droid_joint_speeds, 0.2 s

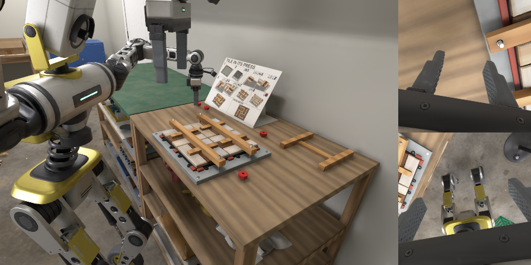R joints 152 16 -121 75 -33 100 -132, 394 -86 1258, 0 0 -100, 0 -100 0, 110. L joints 57 106 -60 104 98 -86 13, 290 529 966, 1 -1 -100, 21 -98 1, 52. Torso joints 395. Base. Camera 556 -538 1364, -20 86 -46, 97 23 2

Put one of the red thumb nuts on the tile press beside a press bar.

[0.00, 0.00, 0.00, 0.00, 0.00, 0.00, 0.00, 0.00, -0.10, 0.02, -0.07, -0.93, 0.07, 0.02, 0.04, 0.52, 0.000, 0.000, 0.000, 0.00]
